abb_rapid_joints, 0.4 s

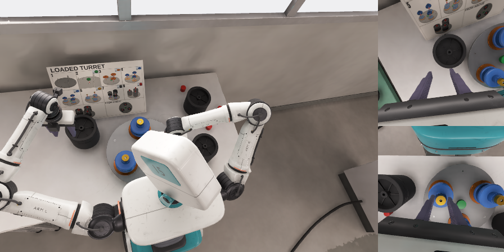R joints 138 22 -114 124 -52 67 94, 293 -65 151, 0 0 -100, 16 99 0, 42. L joints 122 61 -103 98 107 -103 25, 438 346 204, 1 0 -100, -20 -98 -1, 57. Torso joints 329. Base. Camera -26 146 1196, 35 -30 -89, -28 -94 20
T_ROB_R: MoveAbsJ [138.3,22.4,-113.5,124.4,-51.6,66.9,93.5], vmax, fine, tool0;
T_ROB_R: g_MoveTo 42.4;
T_ROB_L: MoveAbsJ [122.0,61.4,-102.6,97.9,106.8,-103.3,25.1], vmax, fine, tool0;
T_ROB_L: g_MoveTo 57.0;
Set_torso [328.6];
Set_base [0.0,0.0,0.0];

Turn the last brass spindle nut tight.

T_ROB_R: MoveAbsJ [129.6,25.6,-105.2,124.7,-57.9,73.9,49.3], vmax, fine, tool0;
T_ROB_L: MoveAbsJ [122.0,61.3,-102.6,97.8,106.9,-103.4,25.2], vmax, fine, tool0;
Set_base [0.1,0.0,0.0];
